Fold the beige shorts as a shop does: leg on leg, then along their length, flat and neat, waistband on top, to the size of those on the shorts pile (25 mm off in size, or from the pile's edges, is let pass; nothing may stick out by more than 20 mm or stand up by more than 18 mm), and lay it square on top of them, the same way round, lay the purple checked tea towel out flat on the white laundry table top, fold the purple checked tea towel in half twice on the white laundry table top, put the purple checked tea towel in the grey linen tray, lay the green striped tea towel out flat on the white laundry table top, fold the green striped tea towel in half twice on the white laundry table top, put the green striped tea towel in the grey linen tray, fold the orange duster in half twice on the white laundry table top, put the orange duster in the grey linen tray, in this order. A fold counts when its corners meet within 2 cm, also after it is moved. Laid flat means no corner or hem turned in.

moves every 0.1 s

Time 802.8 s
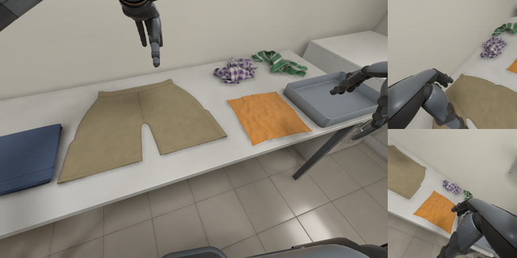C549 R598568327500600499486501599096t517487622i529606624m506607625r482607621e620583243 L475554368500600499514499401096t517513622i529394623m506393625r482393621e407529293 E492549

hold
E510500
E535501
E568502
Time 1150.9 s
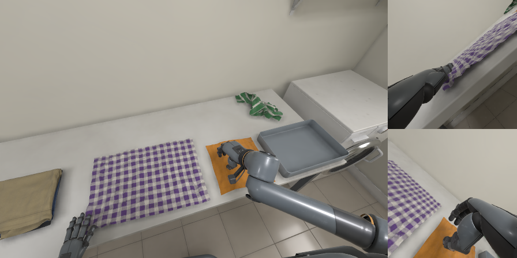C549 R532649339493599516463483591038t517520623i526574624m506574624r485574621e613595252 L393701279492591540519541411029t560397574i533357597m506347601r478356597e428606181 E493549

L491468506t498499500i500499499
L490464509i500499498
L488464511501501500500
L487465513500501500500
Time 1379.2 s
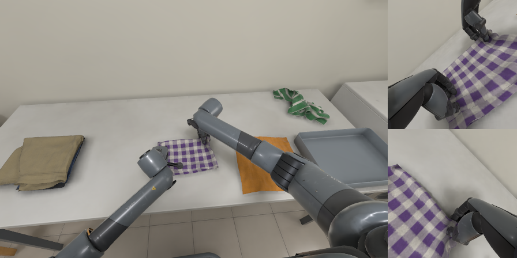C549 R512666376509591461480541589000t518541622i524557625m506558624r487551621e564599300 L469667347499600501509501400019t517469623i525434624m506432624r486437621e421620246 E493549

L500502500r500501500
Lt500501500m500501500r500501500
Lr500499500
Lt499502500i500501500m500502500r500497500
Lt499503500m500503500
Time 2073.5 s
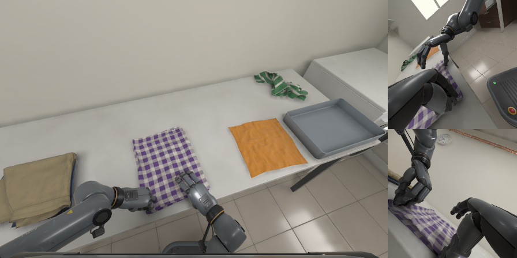C552 R492663307455567558458426553085t515495623i528596625m506596625r483596621e562613197 L456670292503600500405503469000t516455621i524443624m506445623r487448621e382587222 E500552

R503499494t501499500
R504498494t502500500
R504497494t502501501
R505498494t501503501
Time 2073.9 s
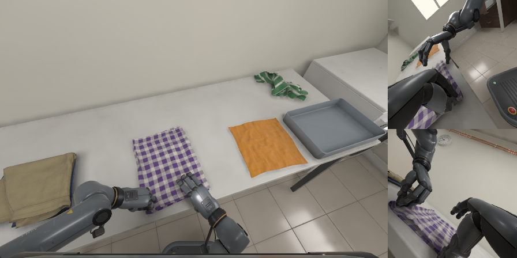C552 R493662304455567558458426553086t516494623i528596625m506596625r483596621e563612194 L456670292503600500405503469000t516455621i524443624m506445623r487448621e382587222 E500552

R505499495
R505498496
R504498496
R503499497
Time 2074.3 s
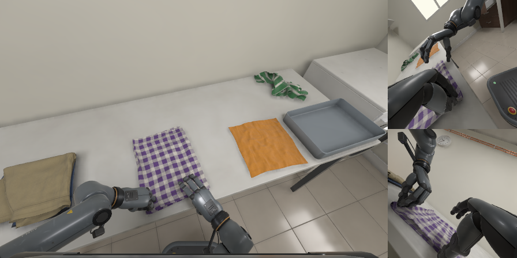C552 R495662302455567558458426553083t517496624i528596625m506596625r483596621e565610192 L456670292503600500405503469000t516455621i524443624m506445623r487448621e382587222 E500552

R502500498
hold
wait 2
Lt503483492i499513495m500505498r500499500
Lt502497498i500503498m500498500r499493500
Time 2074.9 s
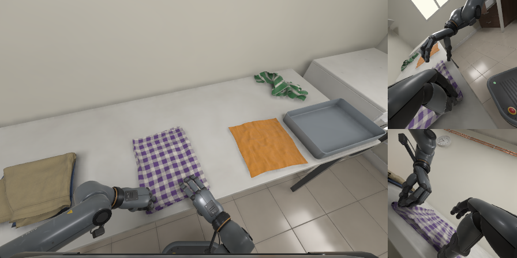C552 R496662301455567558458426553083t517496624i528596625m506596625r483596621e565610192 L456670292503600500405503469000t516455621i524443624m506445624r487448621e382587222 E500552

Lt501513502i501493500m500490501r499487500
Lt501519503i501489501m500487501r499489500
Lt501521503i501488501m500489501r499492499
Lt500512501i501493500r499494500
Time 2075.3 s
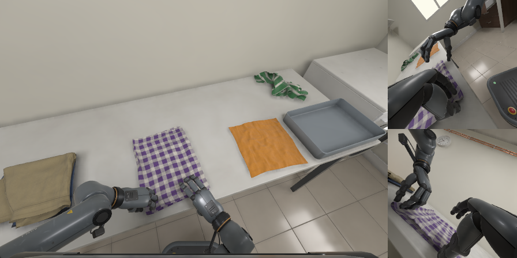C552 R496662301455567558458426553083t517496624i528596625m506596625r483596621e565610192 L456670292503600500405503469025t517473624i525432625m506432625r486435621e382587222 E500552

Lt500504500i500498500m500499500
hold
Lr500499500
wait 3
R506498500t500502500m500499500r500499500 L500496500m500499500r500499500
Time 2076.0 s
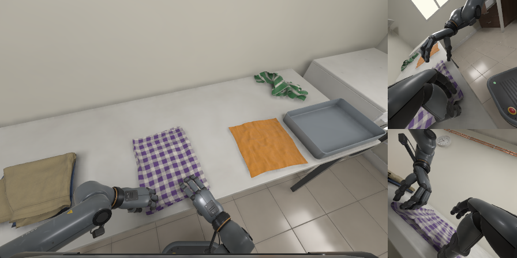C552 R496662301455567558458426553083t517496624i528596625m506596625r483596621e565610192 L456670292503600500405503469027t517475623i525432625m506432625r486432621e382587222 E500552

R512496501t500507501i500497500m500498500r500497500 L500490500t500501500i500499500m500498500r500498500
R518495502t500502500i500499500m500499500 L500485499
R523495503t500507501i500496500m500498500r500496500 L500482499t500502500i500498500m500498500r500498500
R524495503t500499500i500499500m500498500r500498500 L499482500i500498500
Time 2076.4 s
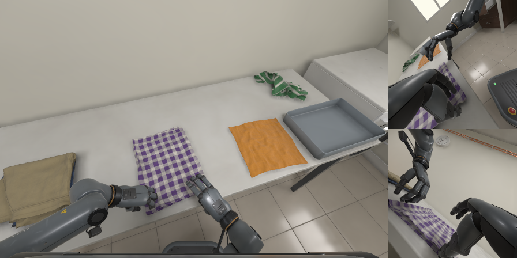C552 R503660302455567558459426553077t517501624i528594625m506595625r483593621e571608192 L456664291503600500405503469029t517476623i526431625m506430625r485430621e380583221 E500552

R522496503500499500500t500501500m500499500r500496500 L498483500500498500500t500503500i500497500m500498500r500498500
R521498503499497500500t500509500i500495500m500496500 L497485500500493500500
R520499503499495499500t500501499i500496500m500495500r500496500 L496487500500488501500t500503500i500498500m500498500r500498500
R518500502499495498500t500501499i500496500m500495500 L495488500500487501500i500498500m500498500r500498500
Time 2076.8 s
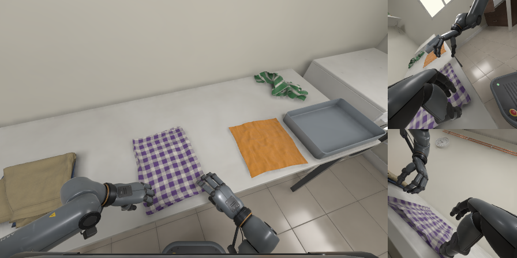C552 R513659303453568555456427552067t517507624i527589625m506591625r484589621e582606194 L454658291502600500409502460034t517479623i526428625m506428625r485428621e380579217 E500552

R516500502499496499500i500499500m500499500 L495490502501488501500e492480501
R515500502499496499500i500501500m500499500 L493491503501489501500t500502500i500498500m500498500r500498500e476449533
R515500503499496498500t500502500i500499500r500498500 L490490502500488500500e477438542
R517500503499495498500t500509500i500496500m500497500r500497500 L487489502499486499500t500502500i500498500m500498500r500498500e489454521
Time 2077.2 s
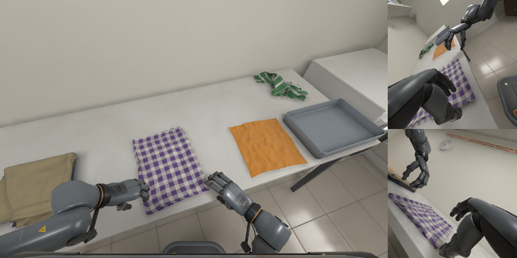C552 R520659304451570551451429550068t517504623i527589625m506589625r484588621e592604199 L451653292501600501417501444038t517481623i526426625m506426625r485426621e373562226 E500552

R519500502499494499500t500504500i500498500m500497500 L486489501500485499500t500502500e498474500
R519500501498494499500t500504500i500496500m500495500r500496500 L486489501500485500500t500503500i500498500m500497500r500497500e500483489
R517500501498495499500t500503500i500498500m500499500e513493509 L483490502500485501500t500502500i500498500m500498500r500498500e502488485
R515501502499495498500t501509500i500495500m500498500r500497500e517491513 L480492504500486501500t500502500i500498500m500498500r500498500
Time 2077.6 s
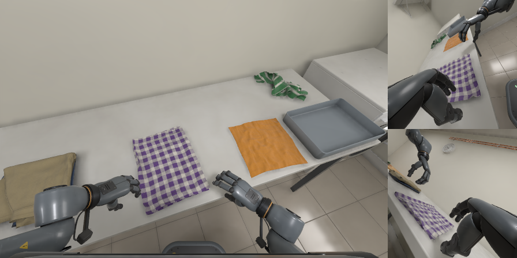C552 R527659304448572546446431548059t517510623i527585625m506585625r484584621e600600205 L445649293501600500430501429042t517483623i526424625m506424625r485424621e372553224 E500552

R512502502499495498500t500502500i500498500m500497500 L481494504500487500500
R511501502499496499500t500502500m500498500r500498500 L484495503500489501500t500502500i500498500m500499500r500499500
R509501501499497499500t500505500i500496500m500496500 L488497502500492501500i500499500m500499500r500499500
R505500500t500499500i500498500m500498500 L492498501500495500500t500501500
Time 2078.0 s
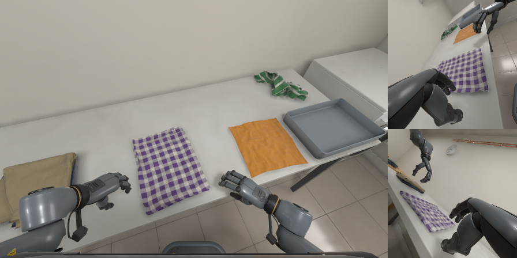C552 R532660305447574541441433545052t517514623i527583625m506583625r484582621e607596209 L437646294500600500444500417046t517484623i526422625m506422625r485422621e374551216 E500552

Rt500498500
R500500500 L498500500
L499500500500500501500
hold
